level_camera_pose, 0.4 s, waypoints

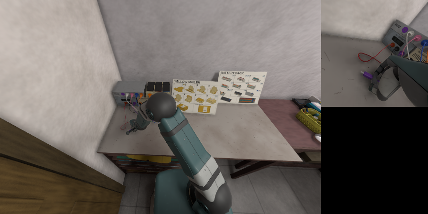R -221 759 451, -18 98 -7, -46 -2 89, 0, tips 17 40 106, 19 51 108, 7 45 63. Base. Camera 757, 0 74 68, 100 0 0
R445690363482598493454498589000t500500500i500500500m500500500 B500500500

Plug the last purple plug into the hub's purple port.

R447690362493600495443500582000t502500498i500503498m500499504 B500500499
